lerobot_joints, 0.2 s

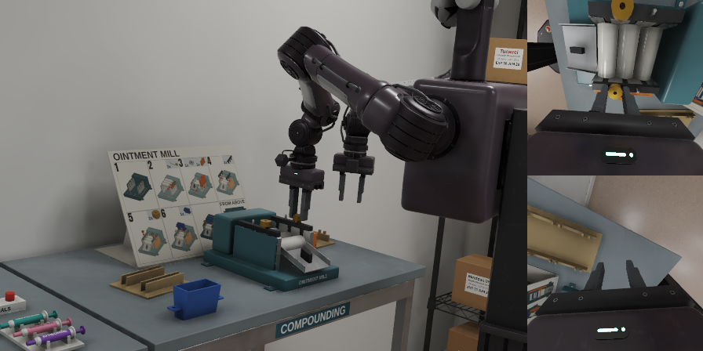R joints 125 62 -132 104 -76 12 18, 459 -359 151, 0 0 -100, -95 -32 0, 40. L joints 116 -7 -122 84 -57 29 80, 464 -75 143, 0 0 -100, 98 -21 0, 26. Torso joints 803. Base. Camera -427 1528 549, 52 -84 -17, -84 -54 8
{"right_j1.pos": 124.6, "right_j2.pos": 62.4, "right_j3.pos": -132.0, "right_j4.pos": 103.7, "right_j5.pos": -75.8, "right_j6.pos": 12.1, "right_j7.pos": 18.4, "right_grip.pos": 36, "left_j1.pos": 116.0, "left_j2.pos": -7.0, "left_j3.pos": -121.7, "left_j4.pos": 84.0, "left_j5.pos": -57.5, "left_j6.pos": 29.0, "left_j7.pos": 79.9, "left_grip.pos": 23, "t1.pos": 802.6, "forward.pos": 0.0, "left.pos": 0.0, "turn_left.pos": 0.0}

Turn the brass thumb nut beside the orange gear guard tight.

{"right_j1.pos": 124.5, "right_j2.pos": 62.4, "right_j3.pos": -132.1, "right_j4.pos": 103.6, "right_j5.pos": -75.7, "right_j6.pos": 12.1, "right_j7.pos": 18.4, "right_grip.pos": 36, "left_j1.pos": 119.9, "left_j2.pos": -9.4, "left_j3.pos": -126.8, "left_j4.pos": 85.3, "left_j5.pos": -50.1, "left_j6.pos": 32.5, "left_j7.pos": 55.3, "left_grip.pos": 16, "t1.pos": 803.3, "forward.pos": 0.1, "left.pos": 0.0, "turn_left.pos": 0.0}
